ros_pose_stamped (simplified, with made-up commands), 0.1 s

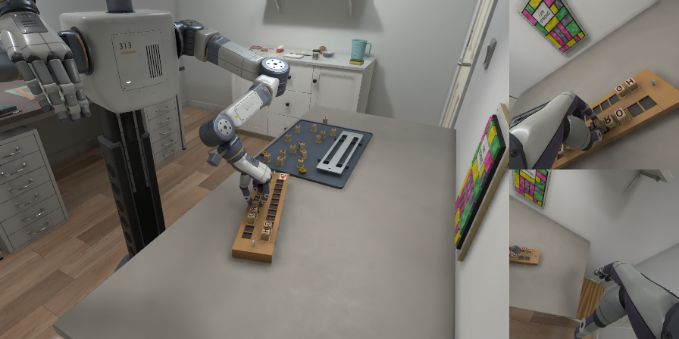R 469 -328 1261, 0 0 -100, 100 0 0, 96, tips 15 -12 123, 21 106 124, 4 106 125, -13 107 122, -28 104 102. L 563 36 917, 0 0 -100, -83 -56 0, 5, tips 16 -33 124, 17 -61 125, 7 -45 63, -10 -43 56, -22 -42 51. Base. Camera 1046 -487 1434, -59 63 -50, 73 69 1
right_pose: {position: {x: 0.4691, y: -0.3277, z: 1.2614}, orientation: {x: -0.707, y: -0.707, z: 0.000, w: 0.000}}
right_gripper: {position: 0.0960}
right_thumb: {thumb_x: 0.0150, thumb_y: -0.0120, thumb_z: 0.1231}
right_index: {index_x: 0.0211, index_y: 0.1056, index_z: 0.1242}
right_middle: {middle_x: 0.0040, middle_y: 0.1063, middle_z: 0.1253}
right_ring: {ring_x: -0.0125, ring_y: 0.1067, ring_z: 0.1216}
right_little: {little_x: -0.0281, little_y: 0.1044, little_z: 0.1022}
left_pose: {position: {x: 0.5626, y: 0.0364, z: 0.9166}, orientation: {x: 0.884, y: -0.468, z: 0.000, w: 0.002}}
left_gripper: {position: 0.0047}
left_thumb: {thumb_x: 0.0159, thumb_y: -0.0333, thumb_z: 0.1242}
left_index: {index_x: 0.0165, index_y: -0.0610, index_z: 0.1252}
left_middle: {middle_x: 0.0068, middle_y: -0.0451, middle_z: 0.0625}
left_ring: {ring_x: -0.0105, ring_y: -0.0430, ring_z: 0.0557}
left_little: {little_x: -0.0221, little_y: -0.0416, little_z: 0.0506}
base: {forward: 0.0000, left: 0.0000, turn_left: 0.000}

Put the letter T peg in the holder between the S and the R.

right_pose: {position: {x: 0.4693, y: -0.3279, z: 1.2614}, orientation: {x: -0.707, y: -0.707, z: 0.000, w: 0.000}}
left_pose: {position: {x: 0.5626, y: 0.0350, z: 0.9114}, orientation: {x: 0.879, y: -0.477, z: 0.000, w: 0.002}}
left_gripper: {position: 0.0000}
left_thumb: {thumb_x: 0.0181, thumb_y: -0.0497, thumb_z: 0.1190}
left_index: {index_x: 0.0186, index_y: -0.0448, index_z: 0.1201}
left_ring: {ring_x: -0.0107, ring_y: -0.0433, ring_z: 0.0556}
left_little: {little_x: -0.0216, little_y: -0.0416, little_z: 0.0505}
base: {forward: 0.0000, left: -0.0001, turn_left: 0.000}
